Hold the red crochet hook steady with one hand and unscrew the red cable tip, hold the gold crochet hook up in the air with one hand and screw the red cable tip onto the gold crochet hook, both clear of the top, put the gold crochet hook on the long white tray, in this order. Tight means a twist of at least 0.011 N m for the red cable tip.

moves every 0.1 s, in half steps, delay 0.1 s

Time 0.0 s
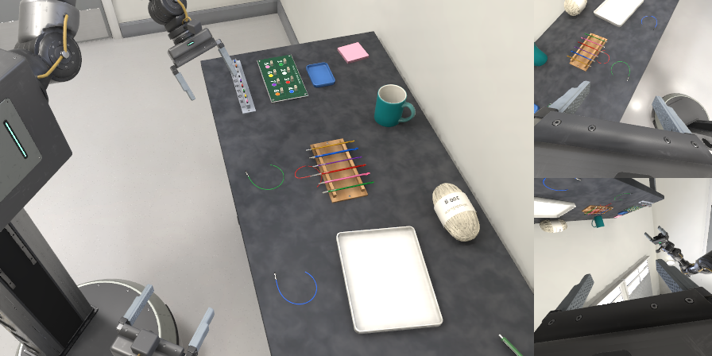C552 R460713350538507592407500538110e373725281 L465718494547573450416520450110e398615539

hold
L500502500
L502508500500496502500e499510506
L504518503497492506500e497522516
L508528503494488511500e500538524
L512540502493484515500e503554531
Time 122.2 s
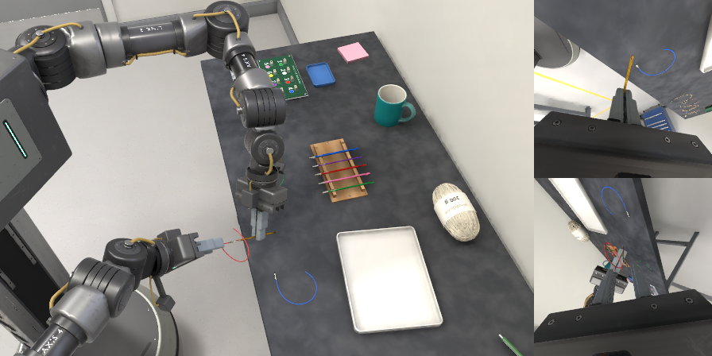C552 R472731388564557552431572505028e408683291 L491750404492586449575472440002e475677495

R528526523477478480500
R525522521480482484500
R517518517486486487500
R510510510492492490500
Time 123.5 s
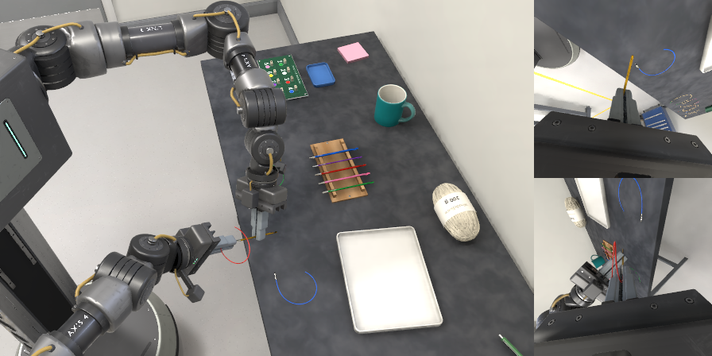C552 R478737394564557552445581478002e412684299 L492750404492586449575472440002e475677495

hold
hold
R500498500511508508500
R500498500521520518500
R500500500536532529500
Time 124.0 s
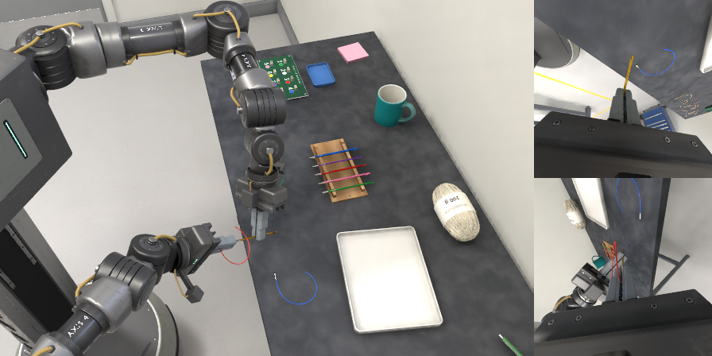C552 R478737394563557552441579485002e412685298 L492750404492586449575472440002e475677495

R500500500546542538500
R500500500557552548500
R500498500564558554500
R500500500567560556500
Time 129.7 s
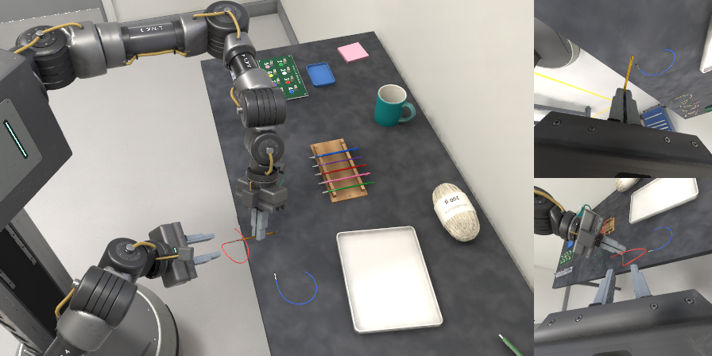C552 R470729387563557552540533415028e398721305 L492750404492586449575472440002e475677495

R500498500431438441500
R500500500433438442500
R500500500433438444500
R500498500431438441500
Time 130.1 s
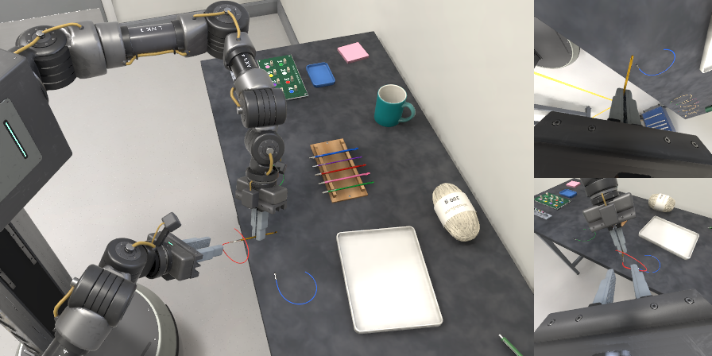C552 R470729387564557552577462448028e400714299 L492750404492586449575472440002e475677495

R498498500431438441500
R498500500431436441500
R500500500431436443500
R500500500433438444500
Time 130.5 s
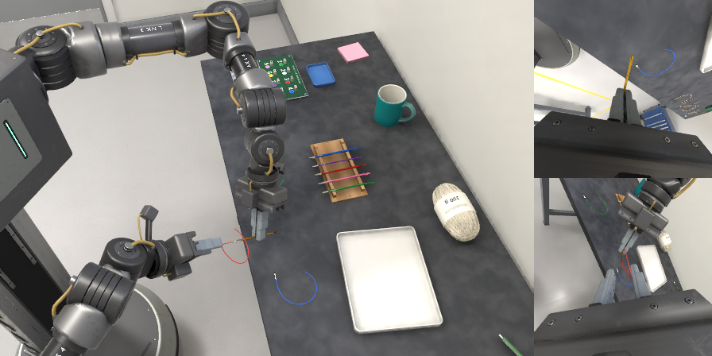C552 R470729387564557552565424504028e401709296 L492750404492586449575472440002e475677495

R500498500433438442500e507464483
R498500502433438442500
R498500502431438441500
R498500500431438441500
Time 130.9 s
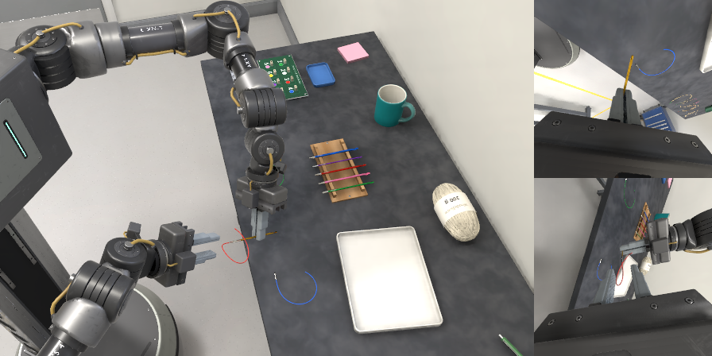C552 R470729387564557552516425564028e403702293 L492750404492586449575472440002e475677495

R500498498433438442500
R500500498433438444500
R498500500431438443500
R498500500431436441500
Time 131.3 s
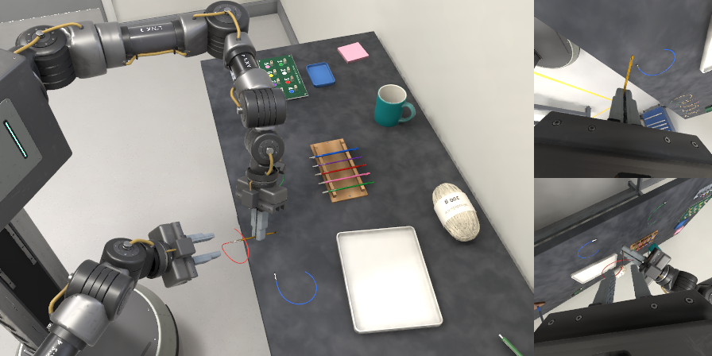C552 R470729387564557551452478585028e405693291 L492750404492586449575472440002e475677495

R498500502431436441500
R500500500431438441500e509460495
R500500500433438444500
R500500500431436443500
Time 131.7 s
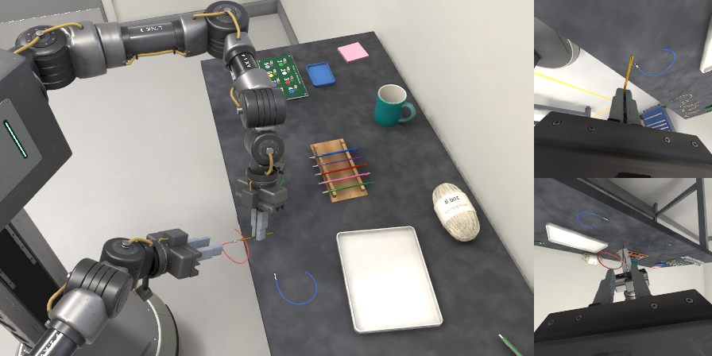C552 R470729387564557551425534556028e406688290 L492750404492586449575472440002e475677495

R505504505442446451500
R516514513458460464500
R525524521472472475500
R528528523476478477500
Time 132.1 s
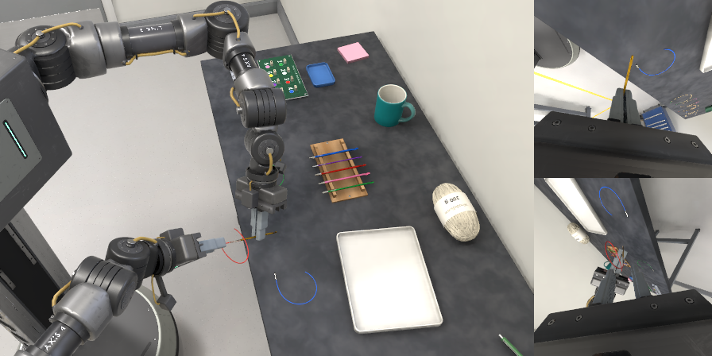C552 R473732389563557552431572506028e409682293 L491750404492586449575472440002e475677495

R526524523479482482500
R521520520482484485500
R514514513488488490500
R507508507493494495500
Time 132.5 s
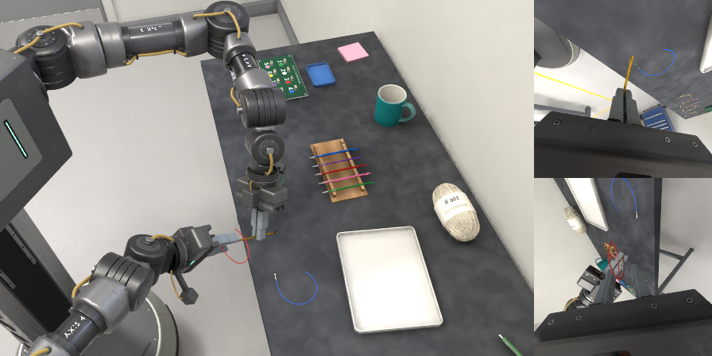C552 R478736393564557552439578489028e412683297 L492750404492586449575472440002e475677495

R504502501496498497500
hold
hold
R498498500502500500472
hold
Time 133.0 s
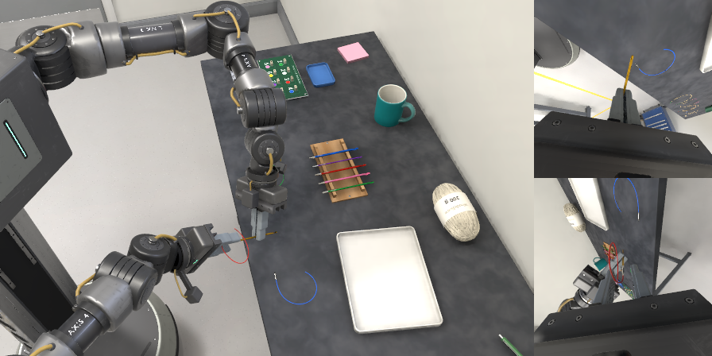C552 R479737394564557552440579486028e413683299 L492750404492586449575472440002e475677495

R500500500500500500500
hold
hold
hold
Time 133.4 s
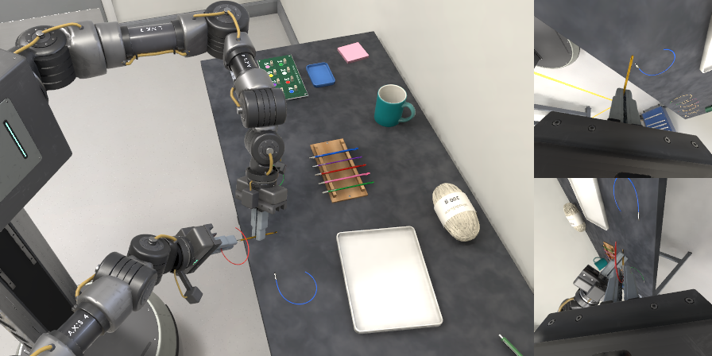C552 R479737394564557552440579486003e412684299 L492750404492586449575472440002e475677495

hold
hold
R500500500511510508500
R500500500521520518500
R500500500535532531500
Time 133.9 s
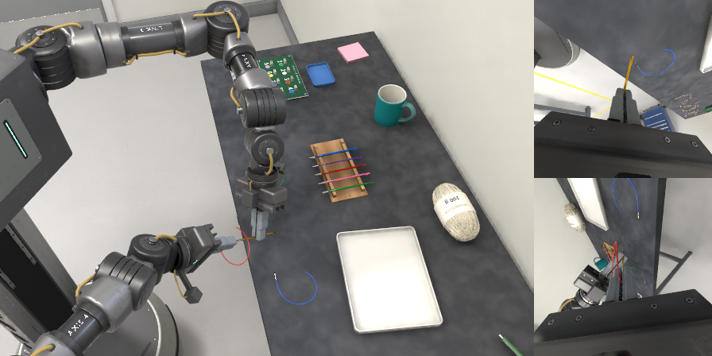C552 R479737394564557552437577493002e412685299 L492750404492586449575472440002e475677495

R500498500548544541500
R498500500560554551500
R500500502567562556500
R500500502571564559500
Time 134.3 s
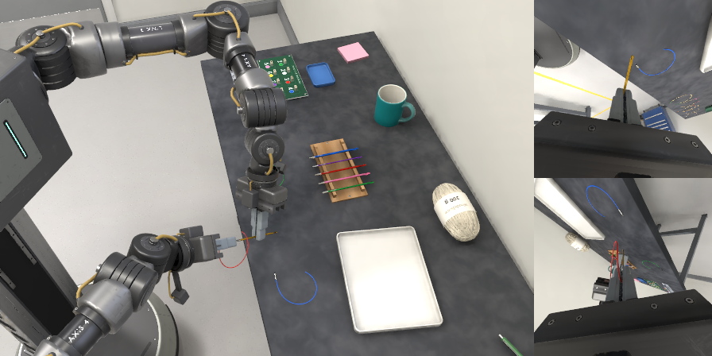C552 R479737394563558552423554534002e410691298 L492750404491586449575472440002e475677495

R500498502571564559500
R500498500571564559500
R500498500571566559500
R500500500571566559500
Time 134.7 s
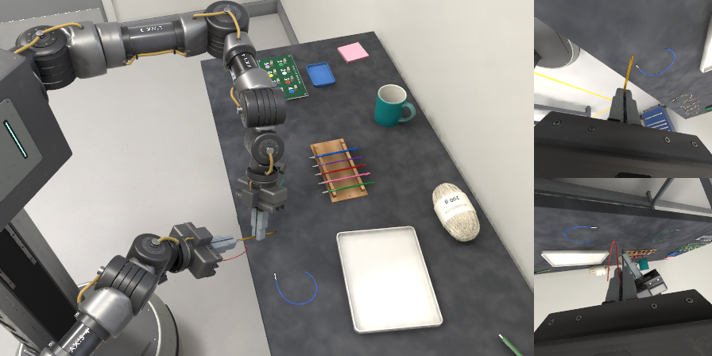C552 R479737394563557552441492580002e407703300 L492750404491586449575472440002e475677495

R500500502573566561500
R500500500571564559500
R500498500571564559500
R500498500571564559500
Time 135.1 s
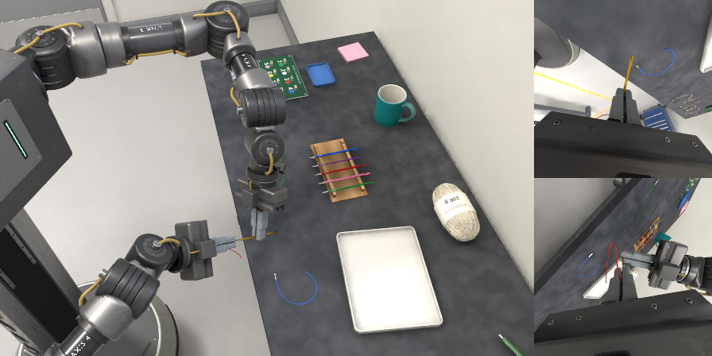C552 R479737394563557552505430571002e403716306 L492750404492586449575472440002e475677495

R500498500571564559500
R500500502571566561500
R500500502571566561500
R500500500571566561500
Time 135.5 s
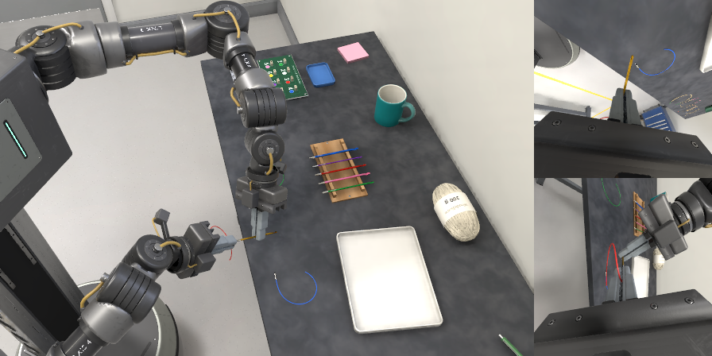C552 R479737394563557552560421513002e400725313 L492750404491586449575472440002e475677495

R500500500571564559500
R500500500571564559500
R500500500571566559500
R500498500573566561500
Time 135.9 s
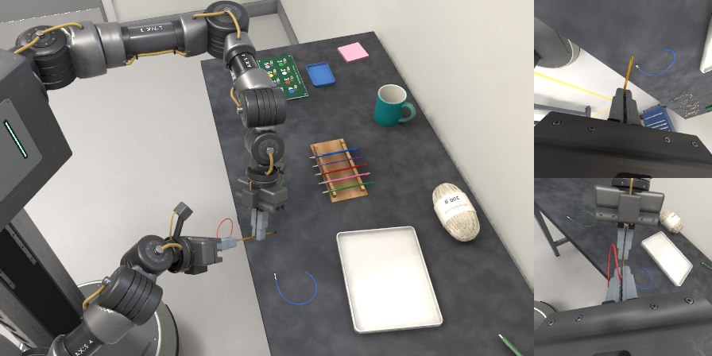C552 R479737394564557552577456454002e397730319 L492750404492586449575472440002e475677495

R500498500573566561500
R500500500571566559500
R500500500571564559500e487520542
R500500500573564559500e495508519
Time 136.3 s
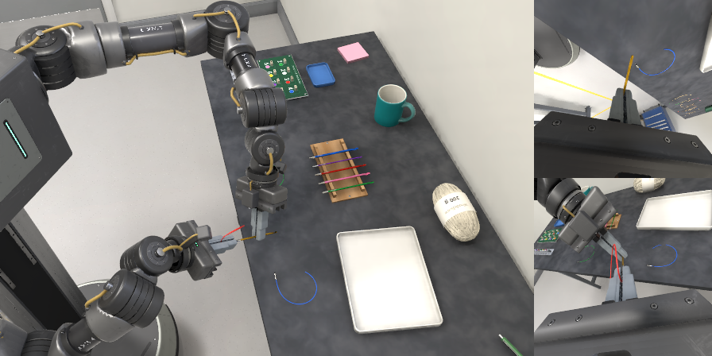C552 R479737394564557552543529415002e394737332 L492750404492586449575472440002e475677495

R500500500571564561500e499502504
R500500500571566561500e500500498
R500500500569564559500e500500498
R500500500564558554500e497504506
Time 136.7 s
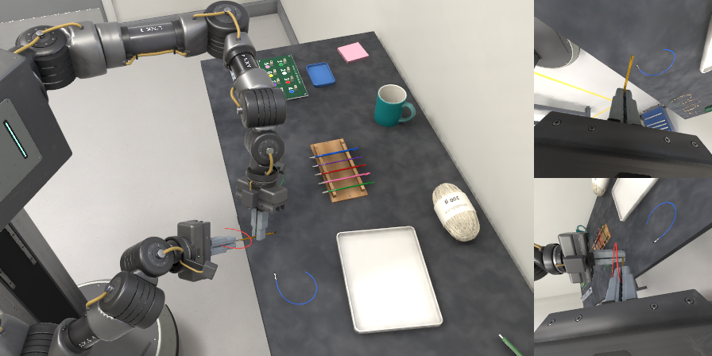C552 R479737394564557552482576438002e394737332 L492750404492586449575472440002e475678495

R498498500555550546500
R498498500542540536500
R500500502530528526500
R500500500516514513500
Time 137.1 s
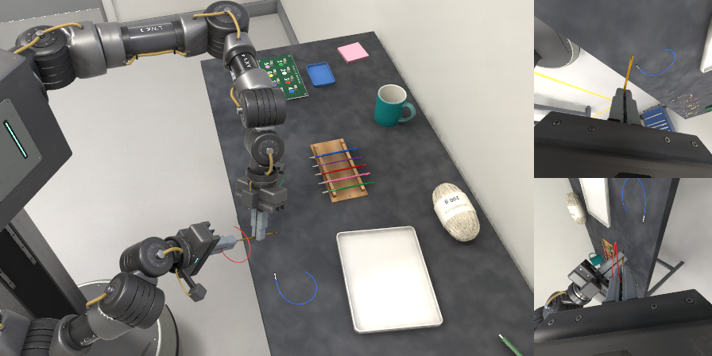C552 R479737394564557552446581477002e393738336 L491750404492586449575472440002e475677495

hold
hold
hold
R500500500500500500526
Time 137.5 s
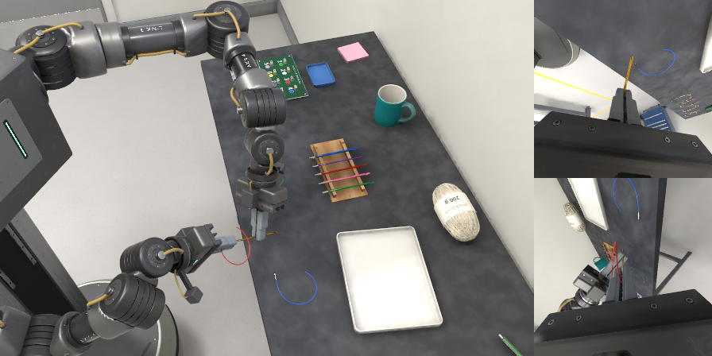C552 R479737394563557552440579486002e393739338 L492750404492586449575472440002e475677495

R498498500
R491492494497496495500e505494472
R484484487491492492500e509486449
R476476475484486487500e514476433
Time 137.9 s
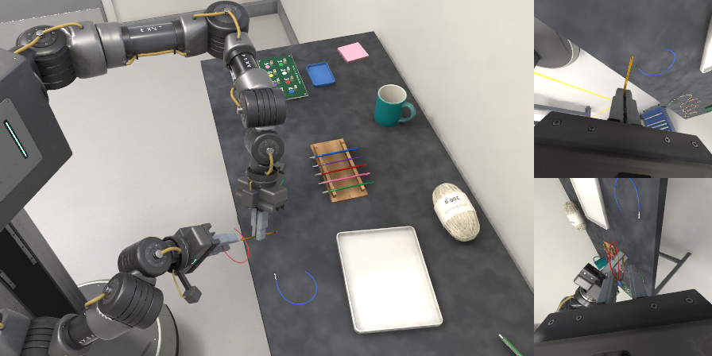C552 R477736393564557552442580483027e393739336 L492750404492586449575472440002e475678495

R470472472479480482500e515470427
R470474474477478480500e516464420
R473478479474474477500e515456415
R484486487458460464500e513456427
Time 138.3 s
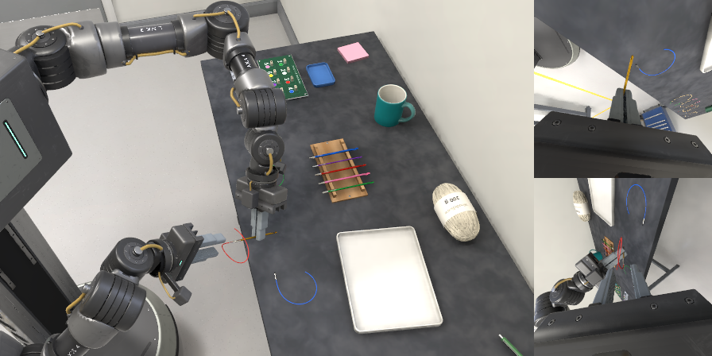C552 R472731388564557552456582464028e395733321 L491750404492586449575472440002e475677495

R495494495442446451500e511464451
R500500500433438444500
R500500500431436441500
R500500500431438443500
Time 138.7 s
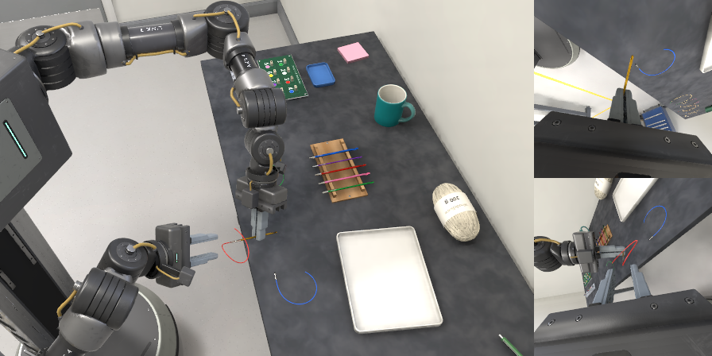C552 R470730387564557552505564423028e397725310 L492750404492586449575472440002e475677495

R500498500433438444500
R500500500431436441500
R500500500433438442500
R500498500433438442500
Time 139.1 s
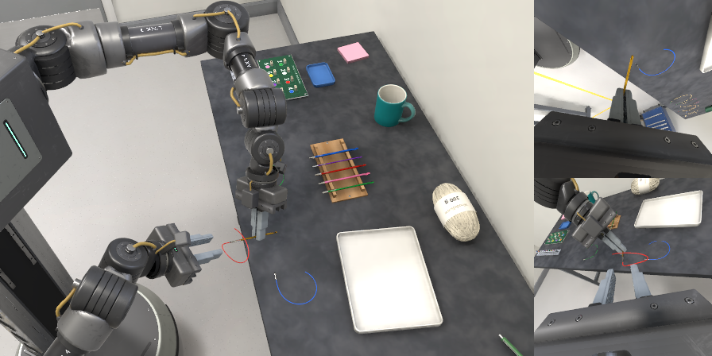C552 R470730387564557552559508419028e399720304 L492750404492586449575472440002e475677495

R498498498433438444500
R498498500431436441500
R500500500431438441500
R500500500431438441500
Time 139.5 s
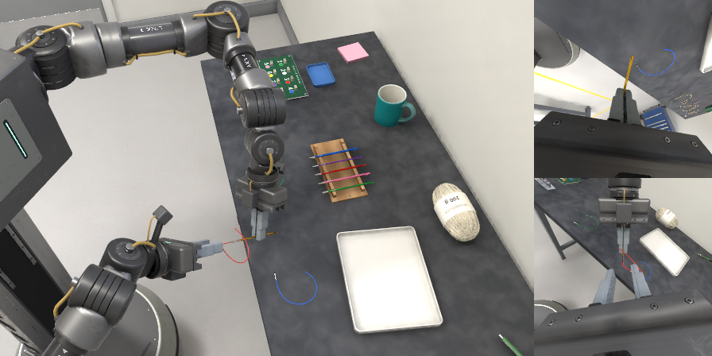C552 R470729387563557552577447464028e400715300 L492750404492586449575472440002e475677495

R500500500431438441500
R500498500433438442500
R498498500431436441500
R498500500431438443500
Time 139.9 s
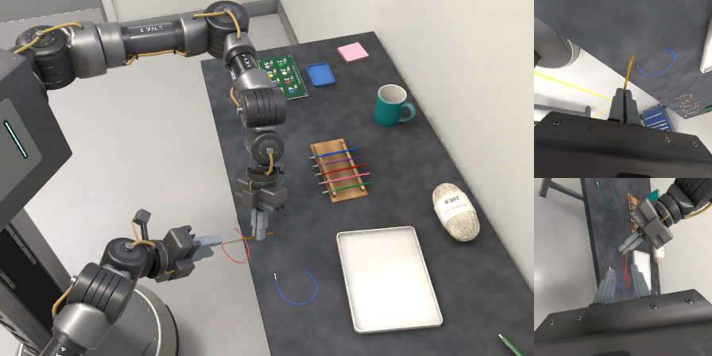C552 R470729387564557552543418538028e402707295 L492750404492586449575472440002e475677495

R498500500431438441500e509462485
R500500502431436441500
R500500500433436442500
R500500500433438444500
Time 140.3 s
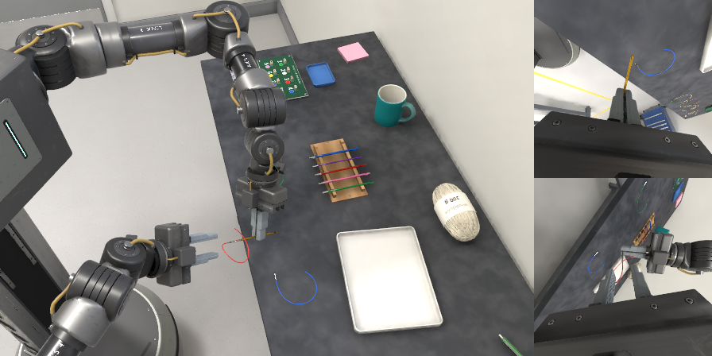C552 R470729387564557552492438578028e403701293 L492750404492586449575472440002e475677495

R498500498431438441500
R498498500431436441500
R498500500433438442500
R500500500433438442500
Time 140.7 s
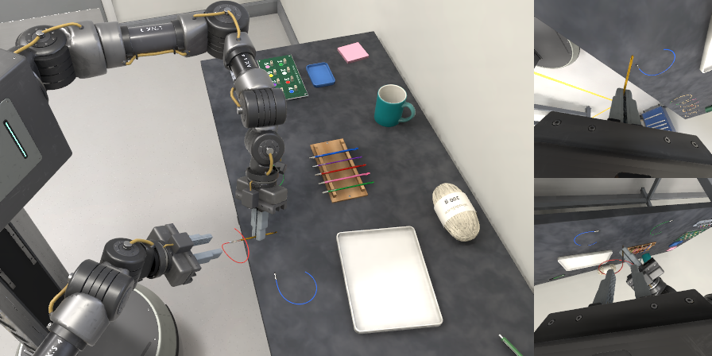C552 R470729387564557552435504576028e405693291 L492750404492586449575472440002e475677495

R500500500431438441500
R500500500431438443500
R500502502434440446500
R511508508451454457500e511474506
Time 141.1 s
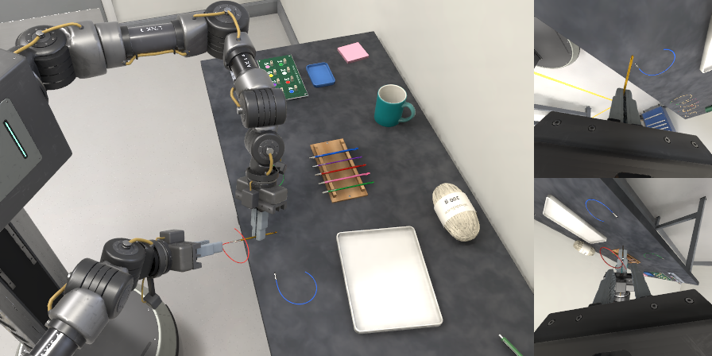C552 R470730387564557552425560526028e407685290 L492750404492586449575472440002e475677495

R521518518465468469500e515490517
R526524523473476479500
R528526525477478482500
R525522521481482482500
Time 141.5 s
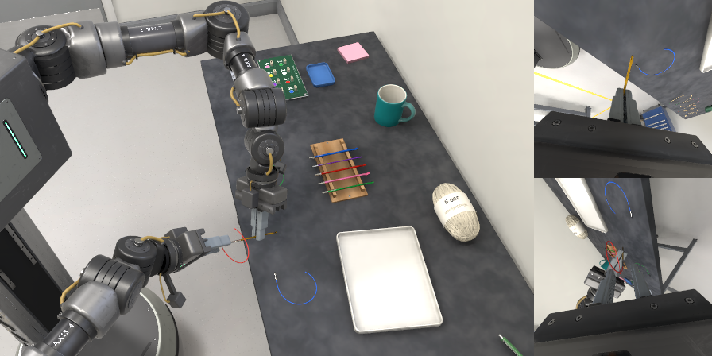C552 R475734391563558552434575498028e409684294 L492750404492586449575472440002e475677495

R518518515486486487500
R511510508491492492500
R505504505495496495500
hold
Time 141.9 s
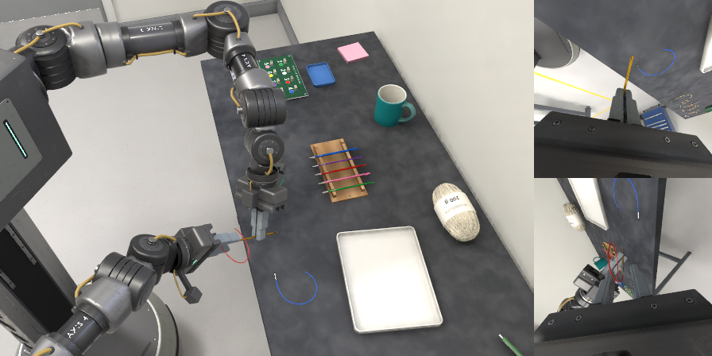C552 R478737394563557552441579485028e412685298 L492750404492586449575472440002e475677495

hold
R500500500
R500500500500500500472
hold
hold
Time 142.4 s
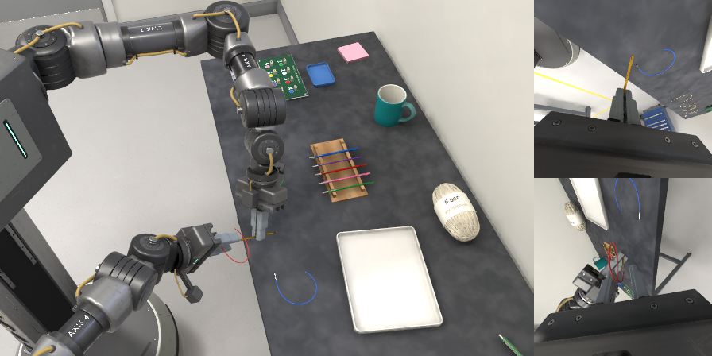C552 R479737394564557552441579485017e412685299 L492750404492586449575472440002e475677495

hold
hold
hold
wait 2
R500500500511508508500
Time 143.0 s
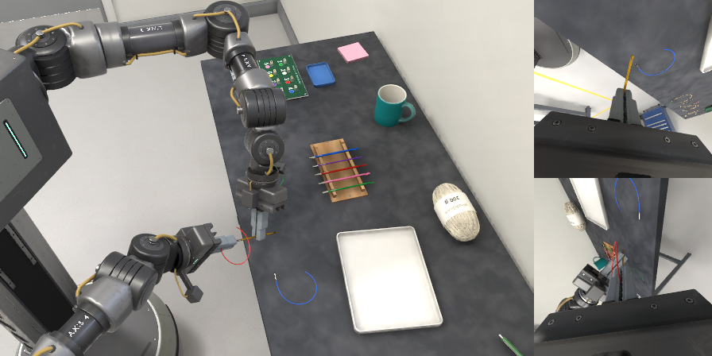C552 R479737394564557552441579485002e412685299 L492750404492586449575472440002e475677495

R500500500521518518500
R498500500534530528500
R498500500544542538500
R500500500557552548500
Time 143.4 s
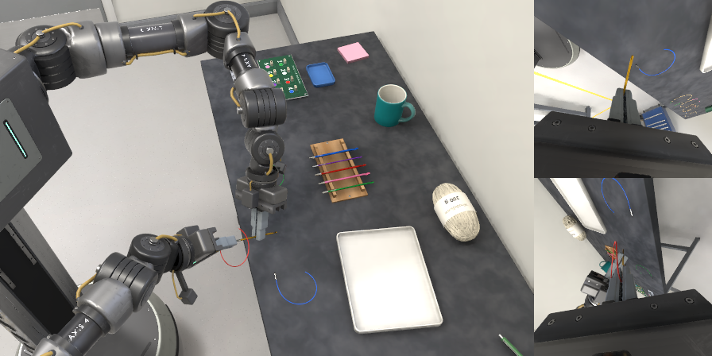C552 R479737394564557552429570509002e411688298 L492750404492586449575472440002e475677495

R500500500564558554500
R500500500566560554500
R500500500567560556500
R500498500567562556500
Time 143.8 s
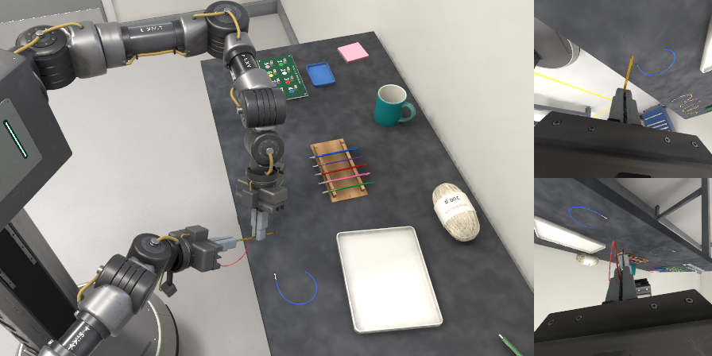C552 R479737394563557552429516569002e408700300 L492750404492586450575472440002e475677495

R500498500567562556500
R500498502567562556500
R500500500567562556500
R500500500567562556500
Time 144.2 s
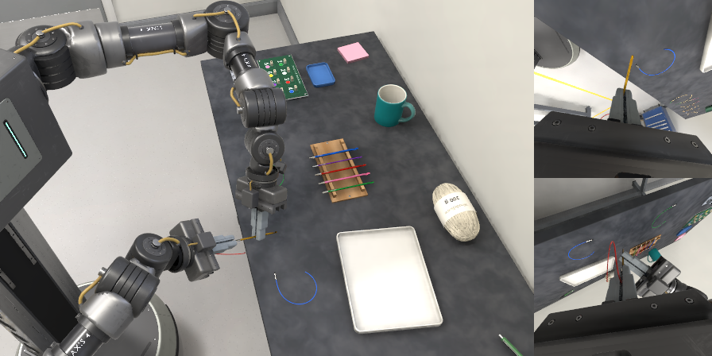C552 R479737394564557552472455585002e405710303 L492750404492586449575472440002e475677495

R500500500567562556500
R500498500567560556500
R500498502567560556500
R500498502567562556500
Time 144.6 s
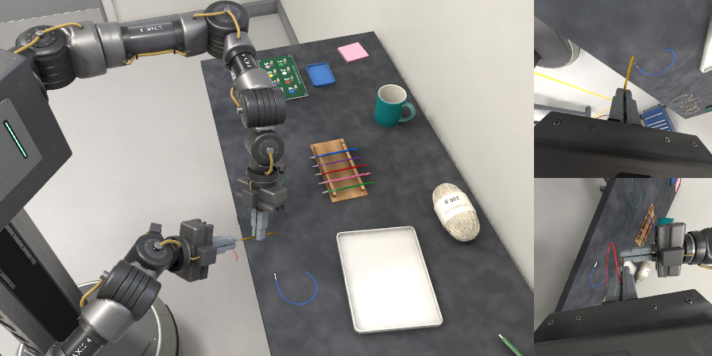C552 R479737394563557552524422558002e402717307 L492750404492586449575472440002e475677495

R500498500565562556500
R500500500567562556500
R500500500567562556500
R500500500567560556500
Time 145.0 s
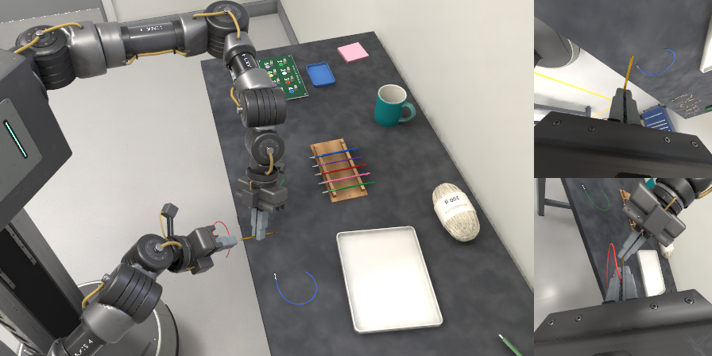C552 R479737394564557552572431488002e398728316 L492750404492586449575472440002e475677495

R500498500567562556500
R500500500567562556500
R500500500567562556500
R500500500567562556500
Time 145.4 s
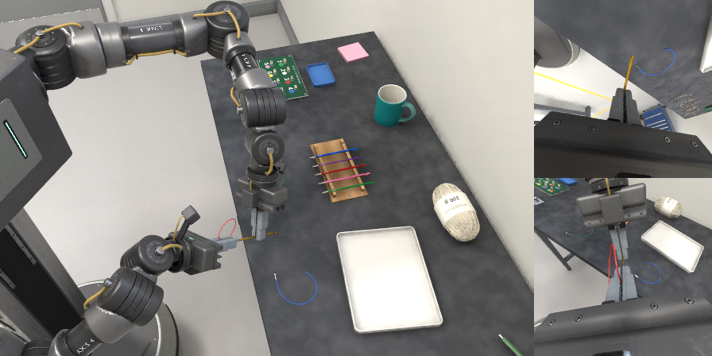C552 R479737394564557552571482432002e395734325 L492750404492586449575472440002e475677495

R500500500567562556500
R500500500567560556500e490516535
R500500500567560556500e495508517
R500500498567562556500e499504506
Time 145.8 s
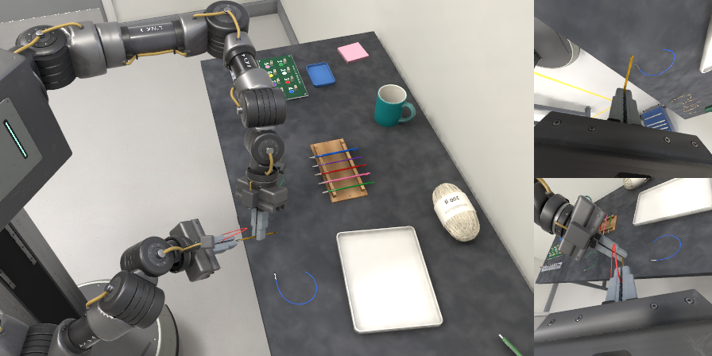C552 R479737394563557552530544415002e394737333 L492750404492586450575472440002e475677495

R498500498567562556500e500502500
R498498500567562556500e500500498
R500498500565560556500e497502508
R500500500562556551500
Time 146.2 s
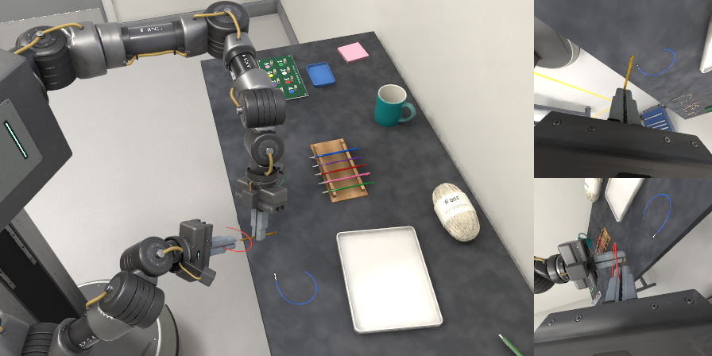C552 R479737394564557552472580447002e394738333 L492750404492586450575472440002e475677495

R500500500553548544500
R498500500539536533500e497506516
R500500500528526523500e503498492
R500500500516514513500
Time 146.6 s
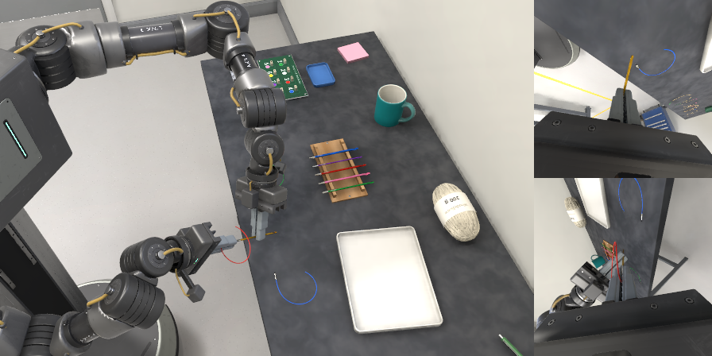C552 R479737394564557552443580482002e392739338 L491750404492586449575472440002e475677495

hold
hold
hold
R498500500500500500526
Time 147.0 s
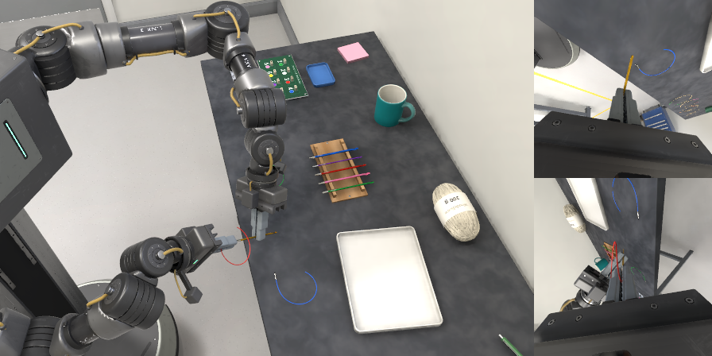C552 R479737394564557552439579488002e393739337 L492750404492586450575472440002e475678495

hold
hold
hold
hold
